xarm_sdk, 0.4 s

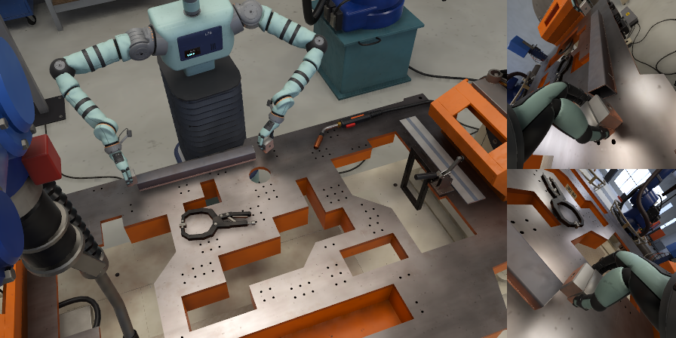R 430 -447 104, 1 0 -100, 100 3 1, 42, tips 13 12 105, 16 66 105, 4 67 105. L 458 130 56, -1 1 -100, -40 92 1, 42, tips 12 -11 104, 16 -66 105, 2 -66 105. Base. Camera 1731 -369 1435, -63 21 -75, 39 92 -6
right.set_servo_cartesian([430.3, -447.1, 104.1, 179.6, -0.3, 91.9])
right.set_gripper_position(447)
right.move_thumb(13.5, 11.6, 104.8)
right.move_index(16.3, 66.4, 105.3)
right.move_middle(3.9, 66.7, 105.3)
left.set_servo_cartesian([457.5, 130.3, 56.2, 179.2, -0.4, -156.5])
left.set_gripper_position(446)
left.move_thumb(12.2, -11.1, 104.4)
left.move_index(15.8, -65.9, 105.1)
left.move_middle(2.4, -66.1, 105.1)
base.move(0.0, 0.0, 0.0)

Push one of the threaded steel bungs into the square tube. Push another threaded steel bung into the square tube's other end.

right.set_servo_cartesian([406.5, -465.5, 75.5, 179.9, -0.1, 87.7])
right.set_gripper_position(291)
right.move_thumb(17.6, 54.5, 87.8)
right.move_index(17.4, 37.7, 97.1)
right.move_middle(4.4, 50.1, 100.4)
left.set_servo_cartesian([458.0, 125.6, 47.4, 179.7, 0.1, -122.8])
left.set_gripper_position(291)
left.move_thumb(15.5, -53.1, 88.4)
left.move_index(16.6, -37.0, 96.2)
left.move_middle(4.2, -49.5, 100.1)
base.move(0.2, -0.2, 0.0)
